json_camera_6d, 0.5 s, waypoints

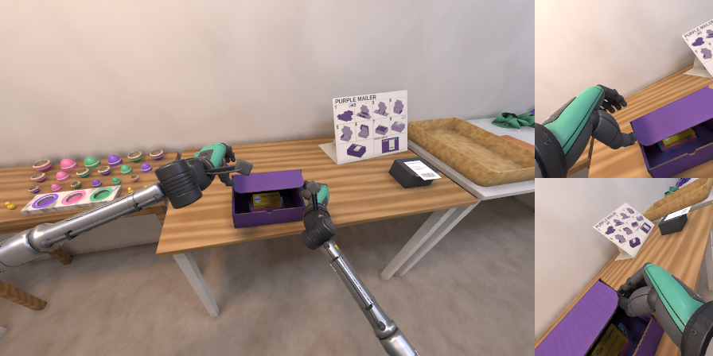R 112 25 637, -47 -26 84, 86 -34 38, 0, tips 18 39 124, 21 54 127, 4 52 125, -12 57 121, -28 50 109. L -99 -21 527, 21 35 91, 12 92 -38, 56, tips 15 -11 124, 21 -82 126, 4 -83 126, -13 -83 121, -28 -85 109. Base. Head 0 35. Camera 561, 0 -76 -65
{"right": {"position": [0.112, 0.025, 0.637], "rotation": [-0.187, -0.904, -0.385, 0.863, -0.339, 0.375], "gripper": 0.000, "thumb": [0.018, 0.039, 0.124], "index": [0.021, 0.054, 0.127], "middle": [0.004, 0.052, 0.125], "ring": [-0.012, 0.057, 0.121], "little": [-0.028, 0.050, 0.109]}, "left": {"position": [-0.099, -0.021, 0.527], "rotation": [0.971, -0.190, -0.146, 0.122, 0.916, -0.383], "gripper": 0.056, "thumb": [0.015, -0.011, 0.124], "index": [0.021, -0.082, 0.126], "middle": [0.004, -0.083, 0.126], "ring": [-0.013, -0.083, 0.121], "little": [-0.028, -0.085, 0.109]}, "base": [0.000, 0.000, 0.000], "head": [0.000, 0.618]}

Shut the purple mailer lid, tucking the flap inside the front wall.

{"right": {"position": [0.111, 0.026, 0.639], "rotation": [-0.187, -0.905, -0.383, 0.859, -0.339, 0.383], "gripper": 0.000, "thumb": [0.015, 0.054, 0.118], "index": [0.020, 0.041, 0.122], "middle": [0.004, 0.050, 0.123], "ring": [-0.012, 0.058, 0.121], "little": [-0.028, 0.050, 0.109]}, "left": {"position": [-0.011, -0.033, 0.544], "rotation": [0.982, 0.126, -0.140, -0.176, 0.878, -0.446], "gripper": 0.057, "thumb": [0.015, -0.011, 0.124], "index": [0.021, -0.082, 0.125], "middle": [0.004, -0.082, 0.126], "ring": [-0.013, -0.083, 0.121], "little": [-0.028, -0.084, 0.109]}, "base": [0.000, 0.000, 0.000], "head": [0.002, 0.621]}
